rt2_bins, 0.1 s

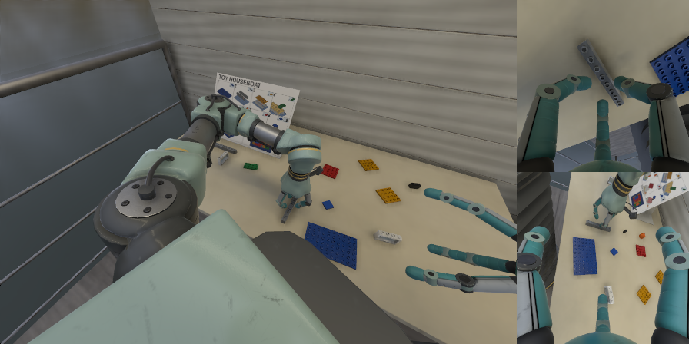R 387 -62 258, -4 82 -56, 100 3 -2, 142, tips 0 -82 147, 71 41 147, -71 41 147. L 375 222 51, 0 0 -100, 29 -96 0, 35, tips 0 26 147, 22 -13 146, -22 -13 147. Base. Camera 77 59 575, 44 49 -75, 75 -67 0

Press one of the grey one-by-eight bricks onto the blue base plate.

0 128 128 128 128 128 128 0 128 128 128 128 128 128 128 128 128 128 129 128 128 128 128 191 128 128 128 128 128 128 128 128 128 128 128 128
